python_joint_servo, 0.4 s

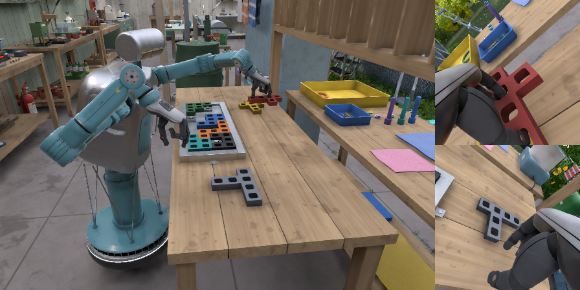R joints 144 100 -83 123 88 -97 31, 417 -459 991, 0 0 -100, 99 -17 0, 25, tips 15 19 124, 15 75 126, 6 43 74. L joints 120 29 -86 78 64 -85 64, 706 186 937, 0 0 -100, -96 -28 0, 36, tips 15 -11 124, 15 -81 125, 7 -44 63. Torso joints 122. Base. Camera 621 -1252 1380, -8 89 -44, 100 9 -1
right.servo_j([2.519, 1.738, -1.451, 2.151, 1.534, -1.698, 0.544])
right.gripper.move(0.025)
right.move_thumb(0.015, 0.019, 0.124)
right.move_index(0.015, 0.075, 0.126)
right.move_middle(0.006, 0.043, 0.074)
left.servo_j([2.094, 0.503, -1.502, 1.356, 1.125, -1.490, 1.115])
left.gripper.move(0.036)
left.move_thumb(0.015, -0.011, 0.124)
left.move_index(0.015, -0.081, 0.125)
left.move_middle(0.007, -0.044, 0.063)
torso.move(0.122)
base.move(0.000, 0.000, 0.000)

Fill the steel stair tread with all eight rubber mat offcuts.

right.servo_j([2.520, 1.738, -1.450, 2.152, 1.535, -1.699, 0.545])
left.servo_j([2.096, 0.504, -1.501, 1.358, 1.125, -1.491, 1.116])
left.gripper.move(0.021)
left.move_thumb(0.016, -0.028, 0.123)
left.move_index(0.016, -0.063, 0.122)
base.move(-0.003, 0.010, 0.006)
